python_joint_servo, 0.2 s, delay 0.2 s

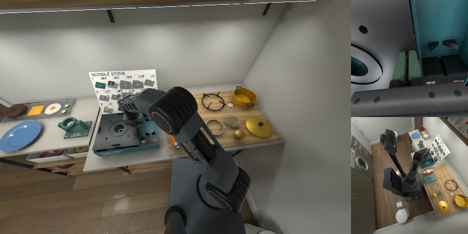R joints -54 41 88 4 50 40, 354 430 104, -4 4 -100, 21 -98 -5, 4. Torso joints 478. Base. Camera 12 172 715, 57 4 -82, 7 -100 0
arm.servo_j([-0.950, 0.718, 1.531, 0.071, 0.879, 0.690])
arm.gripper.move(0.004)
torso.move(0.478)
base.move(0.000, 0.000, 0.000)

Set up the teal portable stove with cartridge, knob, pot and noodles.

arm.servo_j([-0.948, 0.713, 1.548, 0.095, 0.847, 0.679])
arm.gripper.move(0.000)
